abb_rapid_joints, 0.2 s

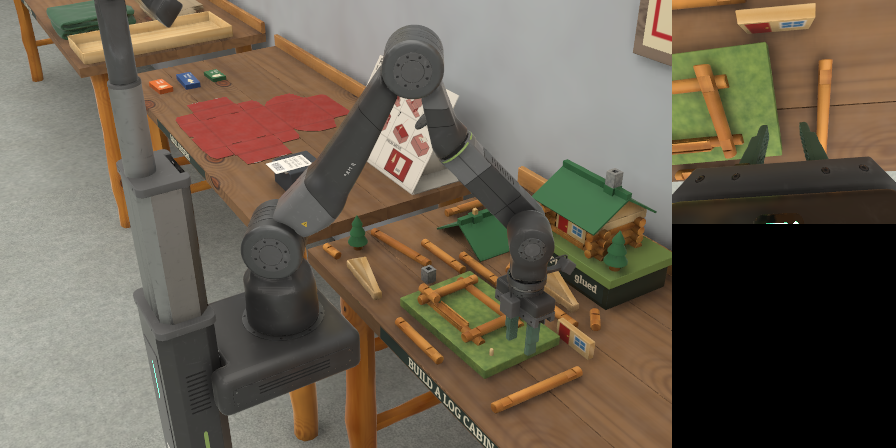R joints 34 43 94 0 43 -35, 407 -316 72, 0 1 -100, 1 -100 -1, 42. Torso joints 488. Base. Camera -432 -1228 1036, 39 77 -50, 88 -47 -4
MoveAbsJ [34.4,43.3,94.3,0.3,42.6,-35.1], vmax, fine, tool0;
g_MoveTo 41.7;
Set_torso [487.8];
Set_base [0.0,0.0,0.0];

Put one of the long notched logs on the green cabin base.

MoveAbsJ [38.9,45.5,89.9,-0.2,44.5,-38.7], vmax, fine, tool0;
Set_base [-0.2,-0.1,0.0];
